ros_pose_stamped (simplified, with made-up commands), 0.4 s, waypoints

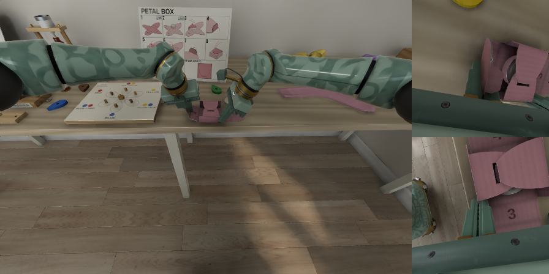R 642 -67 22, 6 46 -89, 100 -1 6, 1. L 684 52 35, 36 -18 -92, -1 -98 19, 1. Base. Head -1 48. Camera 237 -1 378, 67 -1 -75, -2 -100 0
right_pose: {position: {x: 0.6417, y: -0.0665, z: 0.0224}, orientation: {x: -0.687, y: -0.687, z: -0.186, w: 0.145}}
right_gripper: {position: 0.0005}
left_pose: {position: {x: 0.6843, y: 0.0515, z: 0.0350}, orientation: {x: 0.979, y: 0.011, z: 0.182, w: 0.094}}
left_gripper: {position: 0.0010}
base: {forward: 0.0000, left: 0.0000, turn_left: 0.000}
head: {pan: -0.019, tilt: 0.842}

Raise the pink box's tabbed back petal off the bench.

right_pose: {position: {x: 0.6417, y: -0.0662, z: 0.0218}, orientation: {x: -0.688, y: -0.687, z: -0.184, w: 0.144}}
right_gripper: {position: 0.0001}
left_pose: {position: {x: 0.6849, y: 0.0458, z: 0.0440}, orientation: {x: 0.959, y: 0.034, z: 0.177, w: 0.218}}
left_gripper: {position: 0.0002}
base: {forward: -0.0001, left: -0.0001, turn_left: 0.000}
head: {pan: -0.017, tilt: 0.841}
